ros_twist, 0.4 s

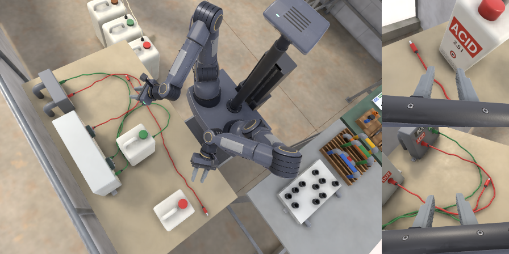R 433 -274 230, 39 -62 -68, -85 -53 0, 34. L 406 209 152, 58 47 -66, 73 -66 18, 34. Base. Camera 650 204 1238, -31 -19 -93, -80 58 15

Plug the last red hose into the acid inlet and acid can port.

right_twist: {linear: {x: -0.065, y: -0.160, z: -0.113}, angular: {x: 0.01, y: -0.01, z: -0.71}}
right_gripper: {position: 0.034}
left_twist: {linear: {x: 0.017, y: 0.095, z: -0.029}, angular: {x: 0.12, y: 0.16, z: 0.55}}
left_gripper: {position: 0.034}
cmd_vel: {linear: {x: 0.000, y: 0.000}, angular: {z: 0.000}}
